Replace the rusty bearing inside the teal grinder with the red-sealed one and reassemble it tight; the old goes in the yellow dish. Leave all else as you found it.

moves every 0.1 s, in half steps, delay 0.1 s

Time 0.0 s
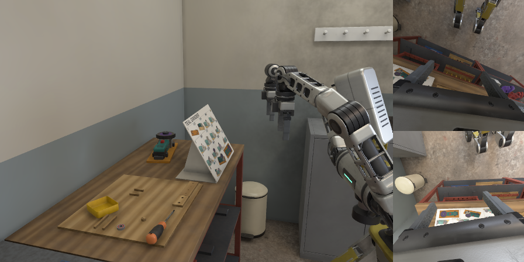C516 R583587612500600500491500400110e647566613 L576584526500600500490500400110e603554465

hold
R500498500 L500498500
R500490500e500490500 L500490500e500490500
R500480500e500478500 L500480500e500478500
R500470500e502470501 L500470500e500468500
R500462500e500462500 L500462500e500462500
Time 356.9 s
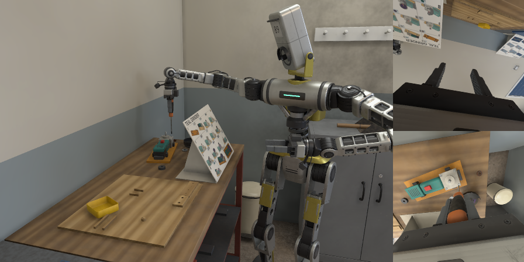C516 R458595689499600500507501600029e528553704 L561594530401500515485500401060e684577506

R487494501500386500500e487500491
R484498502500388500500e485498490
R483500501500388500500e482502488
R481500500499388502500
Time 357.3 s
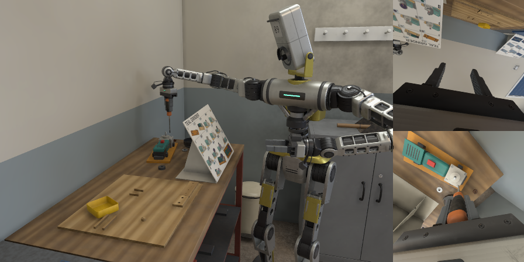C516 R456594689500600499430501572029e526554702 L561594530401500515485500401060e684577506

R480500501499386502500
R482502502500386500500
R480502501500388500500
R480500501500388500500e482506483
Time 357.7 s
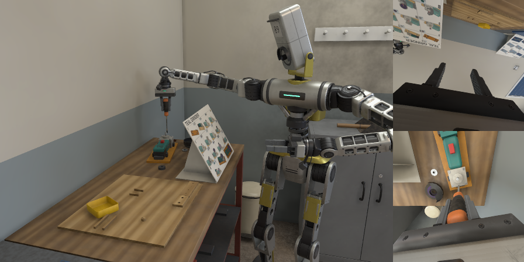C516 R451594689501600498400501496029e522554699 L561594530401500515485500401060e684577506

R482500502502386501500e479508484
R482500502500386500500
R482502502500388500500
R480502501500388500500
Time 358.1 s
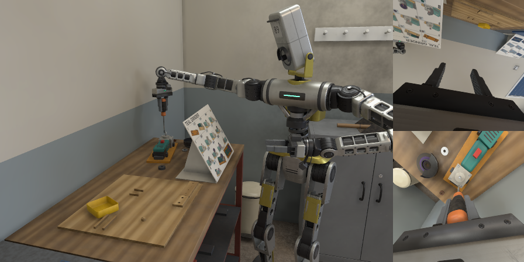C516 R447595689502600499445500416029e516554695 L561594530401500515485500401060e684577506

R482502502502394501500
R488500500500432500500
hold
hold
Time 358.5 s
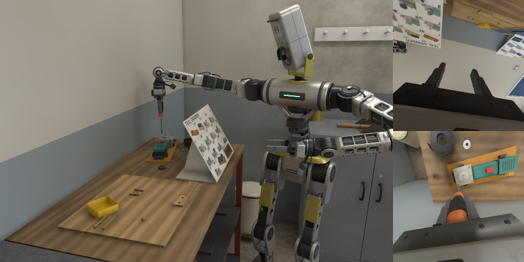C516 R444595690502600500493500400029e514555692 L561594530401500515485500401060e684577506

hold
R501510503
R501520503499500502500
R502522501
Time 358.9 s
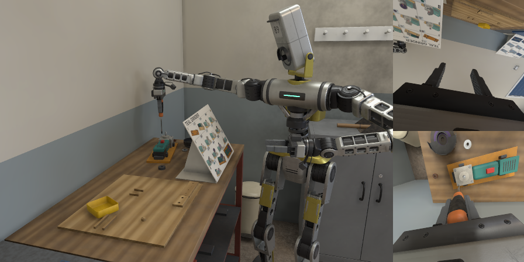C516 R444596690501600500492500400029e514555692 L561594530401500515485500401060e684577506

R502518501500506500500
R500510500500546500500
R498510499500582500500
R497510501500578500500
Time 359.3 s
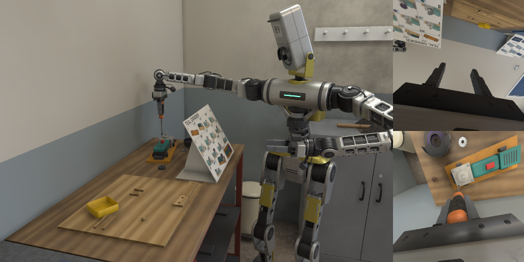C516 R445598690500600500462500407029e515554694 L562594530401500515485500401060e684577506

R497510501500554500500e499508502
R498508499500540500500
R498508499501538498500
R497508501500538500500
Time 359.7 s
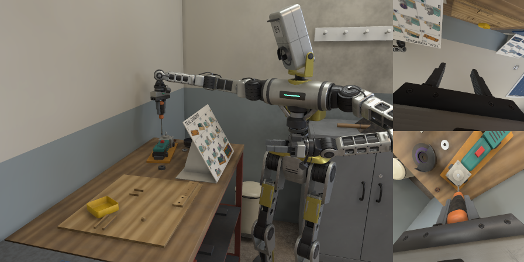C516 R444599690500600500433500426029e515555694 L562594530401500515485500401060e684577506

R499508502498542499500
R499508502498568499500
R498508499500596500500
R498508499500610500500
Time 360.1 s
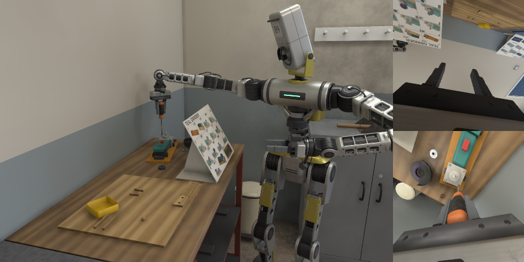C516 R444599690500600499409500458029e515555694 L562594530401500515485501401060e684577506

R497508501500612500500
R497508501498612499500e497506501
R497508501498608499500
R498508499500582500500
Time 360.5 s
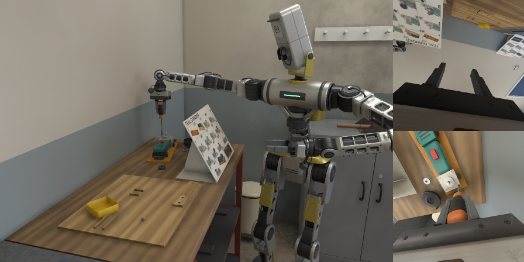C516 R444599690500600499411500546029e516555694 L562594530401500515485501401060e684577506

R498508499500554500500
R498508499500542500500
R497508501500538500500
R497508501500538500500
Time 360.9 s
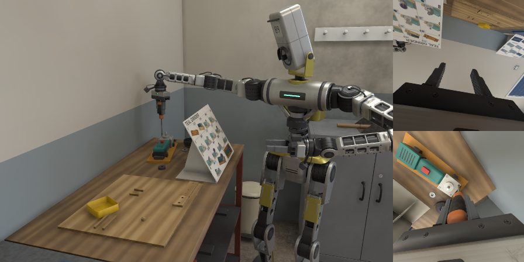C516 R444599690499600499430500572029e516555694 L562594530401500515485500401060e684577506

R497508501498542499500
R497508501500568500500
R498508499500592500500
R497508501500580500500
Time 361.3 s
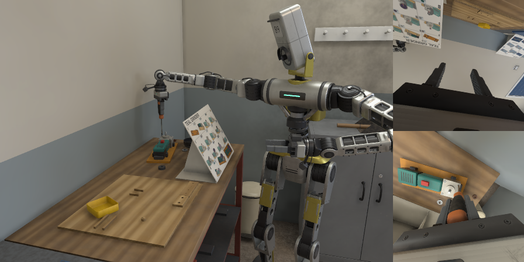C516 R444599690499600500475500597029e516554695 L562594530401500515485501401060e684577506

R497508501500554500500
R497508501500540500500
R497508501500538500500e502506501
R497508501500538500500e500508500
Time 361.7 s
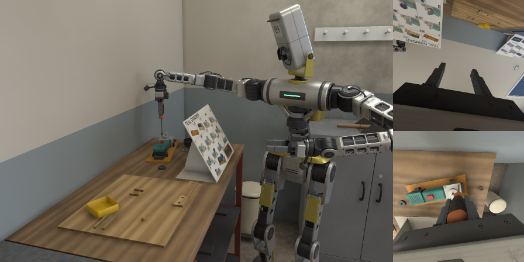C516 R444599690499600500510500600029e516555695 L562594530401500515485501401060e684577506

R497508501500542500500
R497508501500568500500
R499508502500596500500
R499506502500610500500
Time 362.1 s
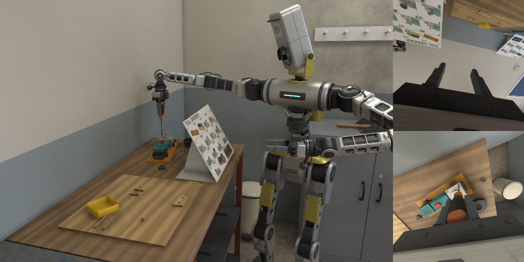C516 R444599690499600500556500583029e516555695 L562594530401500515485501401060e684577506

R497506501500612500500
R497506501500612500500
R500506500500614500500e497506501
R499506502500614500500
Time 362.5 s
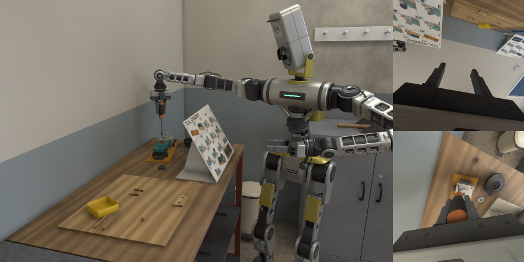C516 R444599690499600501599501514029e516555694 L562594530401500515485500401060e684577506

R497506501500612500500
R498506499500612500500
R500506500500606500500
R499506502500568500500
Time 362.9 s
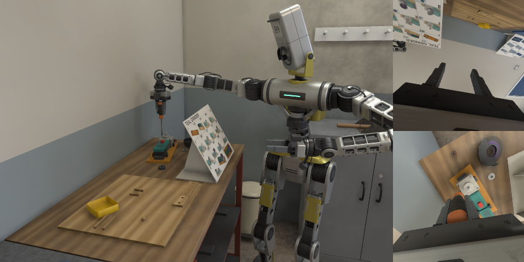C516 R444599690500600501579501438029e516555694 L562594530401500515485500401060e684577506

hold
hold
hold
R498498499
R498490499500492500500
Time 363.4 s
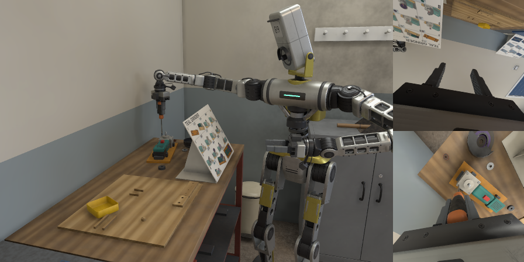C516 R444599690500600501571500430029e515555694 L562594530401500515485501401060e684577506

R500488500500452500500
R500492500500408500500
R499498502500388500500e502504501
R499500502500384500500
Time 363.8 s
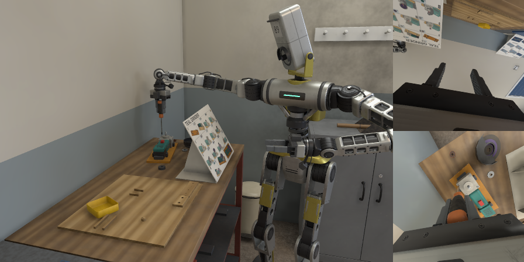C516 R444597690500600501595500469029e515555694 L561594530401500515485500401060e684577506

R500500500500382500500
R501500498502382501500
R500500500502384501500
R500500500500384500500e499506502
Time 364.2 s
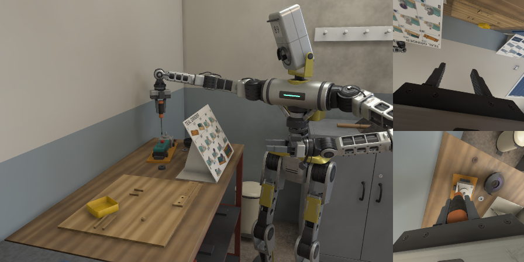C516 R444597690499600501590500543029e516554694 L561594530401500515485500401060e684577506

R500500500498382499500
R498498499500382500500
R500498500500384500500
R501500498500382500500
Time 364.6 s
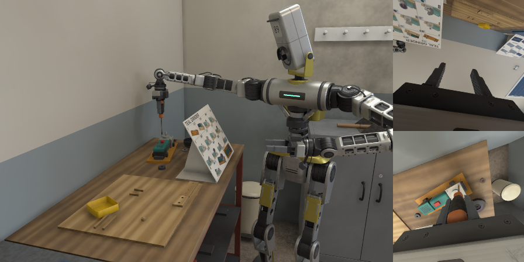C516 R444597690499600500514500599029e516555694 L561594530401500515485500401060e684577506

R500500500500382500500
R500500500500382500500
R500500500500382500500
R500500500500384500500e498506499
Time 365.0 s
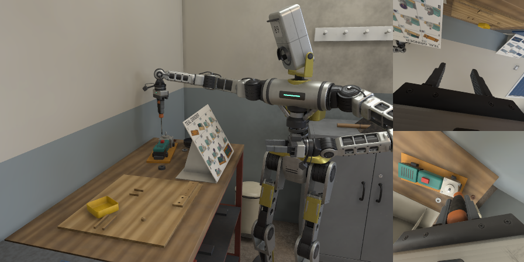C516 R444597690500600499433500574029e516554694 L561594530401500515485500401060e684577506

R500500500500384500500
R501498498500382500500
R500498500500382500500
R500500500500382500500
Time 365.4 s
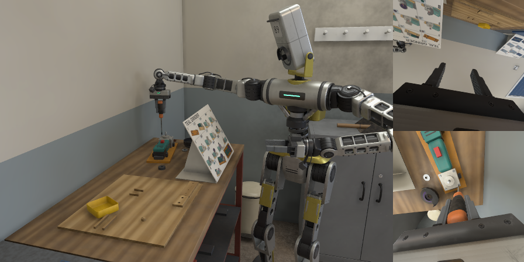C516 R444597690500600499400500496029e515554694 L561594530401500515485500401060e684577506

R500500500500382500500
R502502501500392500500
R502508501500432500500
R500516500500482500500
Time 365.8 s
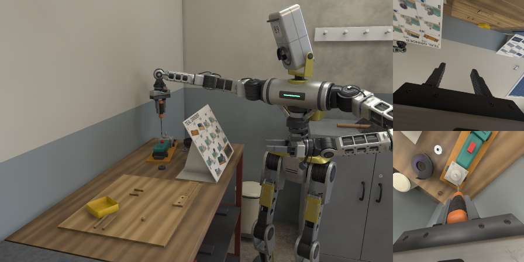C516 R444598690501600499434500425029e515554694 L561594530401500515485500401060e684577506

R500512500500544500500e501508503
R500508500500592500500
R498508499501614498500
R498508499501620498500
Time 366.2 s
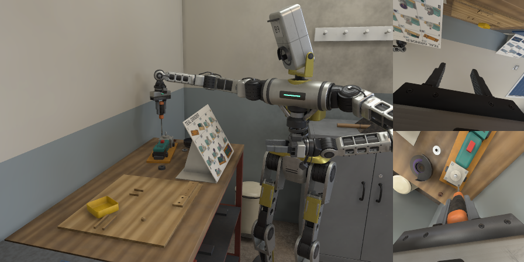C516 R444599690500600499410500457029e515555694 L562594530401500515485500401060e684577506

R499508502500620500500
R499508502498618499500
R497508501498618499500e502506501
R498508499501620498500
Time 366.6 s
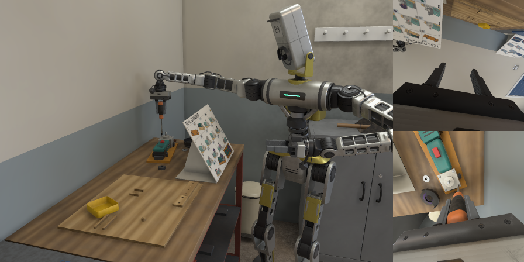C516 R444599690500600499405500531029e516554694 L562594530401500515485501401060e684577506

R498508499501620498500
R498508499500620500500
R500508500500620500500
R497508501500618500500
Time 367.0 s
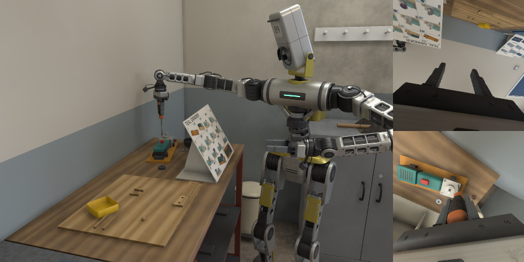C516 R444599690499600500474500597029e516554695 L562594530401500515485500401060e684577506

R497508501500618500500e502504501
R497508501500620500500e500508500
R497508501500620500500
R499508502500620500500
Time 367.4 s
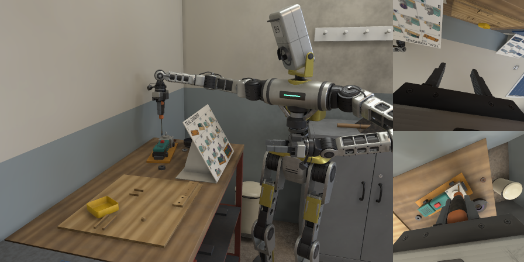C516 R444599690499600500557500582029e516555694 L562594530401500515485500401060e684577506

R499508502500620500500
R497508501500620500500
R497508501500618500500
R498508499500618500500
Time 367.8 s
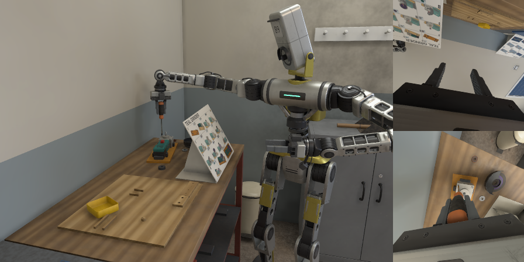C516 R444599690499600501598501519029e516554694 L562594530401500515485500401060e684577506

R500508500500620500500e497506501
R497508501500612500500e497508498
R497508501500570500500
R497508501500528500500
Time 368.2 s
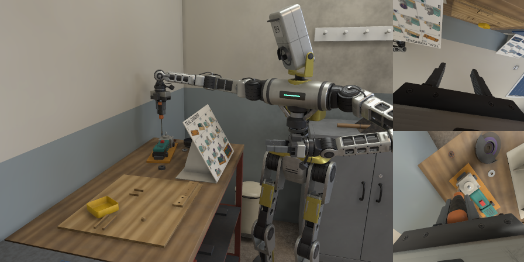C516 R444599690500600501575501434029e515555694 L562594530401500515485500401060e684577506

hold
hold
R499498502
R499490502500492500500
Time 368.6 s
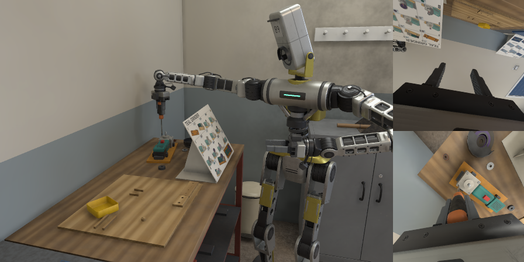C516 R444599690500600501571500430029e515555694 L562594530401500515485501401060e684577506

R500488500500452500500
R501492498502408501500
R500498500500388500500
R497500501500384500500
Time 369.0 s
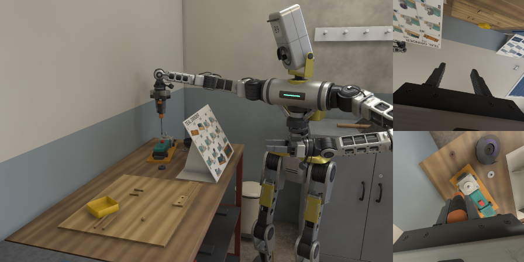C516 R444597690500600501595501469029e516554694 L561594530401500515485500401060e684577506

R498500499500382500500
R501500498500382500500e499504502
R500500500500382500500
R498500499500382500500
